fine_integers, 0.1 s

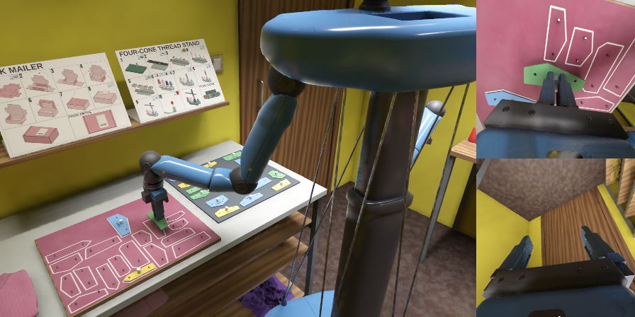R 341 -490 173, 57 0 -82, 0 100 0, 94. L 278 611 65, 0 -1 -100, -93 -37 0, 11. Base. Camera -814 637 846, 85 -26 -46, -30 -95 -2
34061,-48990,17277,-26,25389,-21,9400,27769,61121,6547,25946,-17629,89,1072,0,0,0

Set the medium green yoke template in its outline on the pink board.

34070,-49014,17259,-22,25394,-27,9400,26869,62576,6070,25986,-17635,11,0,-1,-4,-2
